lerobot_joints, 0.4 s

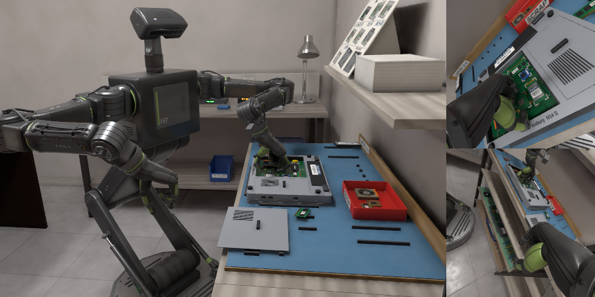R joints 80 83 -80 105 119 -67 -55, 400 -336 79, 0 1 -100, 33 94 1, 19, tips 15 24 124, 15 71 126, 6 44 74, -10 41 66, -22 39 59. L joints 86 32 -93 116 62 -101 113, 429 112 30, -19 -5 -98, -84 -51 18, 26, tips 16 -18 106, 16 -75 108, 6 -44 72, -10 -39 62, -21 -38 56. Torso joints 322. Base. Camera 1040 -856 485, -61 73 -31, 77 63 -3
{"right_j1.pos": 80.3, "right_j2.pos": 82.6, "right_j3.pos": -80.3, "right_j4.pos": 104.7, "right_j5.pos": 118.9, "right_j6.pos": -66.9, "right_j7.pos": -55.0, "right_grip.pos": 20, "right_thumb_x.pos": 14.8, "right_thumb_y.pos": 23.5, "right_thumb_z.pos": 124.1, "right_index_x.pos": 14.9, "right_index_y.pos": 70.9, "right_index_z.pos": 125.6, "right_middle_x.pos": 6.5, "right_middle_y.pos": 43.7, "right_middle_z.pos": 73.9, "right_ring_x.pos": -9.9, "right_ring_y.pos": 40.5, "right_ring_z.pos": 66.0, "right_little_x.pos": -21.6, "right_little_y.pos": 38.6, "right_little_z.pos": 59.5, "left_j1.pos": 85.9, "left_j2.pos": 32.0, "left_j3.pos": -92.7, "left_j4.pos": 115.8, "left_j5.pos": 61.8, "left_j6.pos": -100.9, "left_j7.pos": 112.5, "left_grip.pos": 27, "left_thumb_x.pos": 16.1, "left_thumb_y.pos": -18.3, "left_thumb_z.pos": 106.3, "left_index_x.pos": 16.2, "left_index_y.pos": -75.4, "left_index_z.pos": 107.6, "left_middle_x.pos": 6.3, "left_middle_y.pos": -43.6, "left_middle_z.pos": 71.9, "left_ring_x.pos": -9.9, "left_ring_y.pos": -38.9, "left_ring_z.pos": 61.9, "left_little_x.pos": -21.2, "left_little_y.pos": -38.4, "left_little_z.pos": 56.0, "t1.pos": 321.6, "forward.pos": 0.0, "left.pos": 0.0, "turn_left.pos": 0.0}

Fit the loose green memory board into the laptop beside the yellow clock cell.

{"right_j1.pos": 80.3, "right_j2.pos": 82.6, "right_j3.pos": -80.3, "right_j4.pos": 104.6, "right_j5.pos": 118.9, "right_j6.pos": -66.8, "right_j7.pos": -55.0, "right_grip.pos": 20, "right_thumb_x.pos": 14.7, "right_thumb_y.pos": 23.5, "right_thumb_z.pos": 124.1, "right_index_x.pos": 14.7, "right_index_y.pos": 71.3, "right_index_z.pos": 125.3, "right_middle_x.pos": 6.4, "right_middle_y.pos": 43.8, "right_middle_z.pos": 74.0, "right_ring_x.pos": -9.9, "right_ring_y.pos": 40.6, "right_ring_z.pos": 66.1, "right_little_x.pos": -20.9, "right_little_y.pos": 39.3, "right_little_z.pos": 58.7, "left_j1.pos": 86.1, "left_j2.pos": 32.0, "left_j3.pos": -92.5, "left_j4.pos": 115.8, "left_j5.pos": 62.1, "left_j6.pos": -101.0, "left_j7.pos": 112.4, "left_grip.pos": 27, "left_thumb_x.pos": 16.4, "left_thumb_y.pos": -19.1, "left_thumb_z.pos": 106.2, "left_index_x.pos": 16.0, "left_index_y.pos": -76.1, "left_index_z.pos": 107.9, "left_middle_x.pos": 6.3, "left_middle_y.pos": -43.7, "left_middle_z.pos": 74.1, "left_ring_x.pos": -9.9, "left_ring_y.pos": -39.2, "left_ring_z.pos": 65.0, "left_little_x.pos": -20.5, "left_little_y.pos": -38.7, "left_little_z.pos": 58.9, "t1.pos": 321.6, "forward.pos": 0.1, "left.pos": -0.1, "turn_left.pos": 0.0}
